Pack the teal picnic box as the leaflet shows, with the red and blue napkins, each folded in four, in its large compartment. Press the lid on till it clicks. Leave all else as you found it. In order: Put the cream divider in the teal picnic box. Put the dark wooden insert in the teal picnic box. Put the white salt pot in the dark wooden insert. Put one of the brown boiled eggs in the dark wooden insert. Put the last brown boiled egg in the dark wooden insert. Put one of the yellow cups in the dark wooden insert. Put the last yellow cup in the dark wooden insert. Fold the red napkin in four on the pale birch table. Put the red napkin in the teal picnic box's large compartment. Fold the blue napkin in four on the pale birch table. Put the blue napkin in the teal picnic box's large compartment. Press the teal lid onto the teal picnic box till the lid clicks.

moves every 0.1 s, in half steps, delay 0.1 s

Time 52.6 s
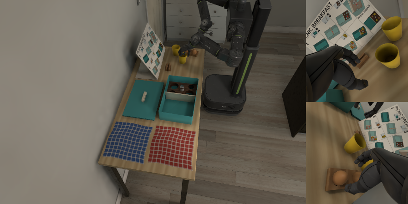C550 R569786633495599509413500451055t513506605i520573605m505573605r491534556l482533550e590710710 L542774588500600500594500466044t513489605i520432605m506432605r491466555l482467549e617739527

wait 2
R502518504e492520498
R502538504e482546503
R504558504e478562501
R502566504t500502500i500497500m500497500e478572501
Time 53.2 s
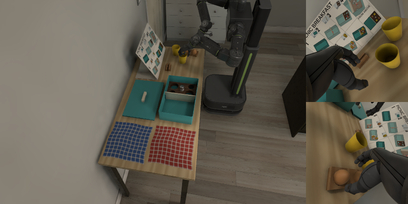C550 R569789633495599509413500451055t513506605i520573605m505573605r491534556l482533550e589713710 L542774588500600500594500466044t513489605i520432605m506432605r491466555l482467549e617738527

R504564502t500504500i500495500m500495500e480578505
R504554502t500504500m500495500e482580509
R504536502t500504500i500495500m500495500
Rt500504500i500495500m500495500
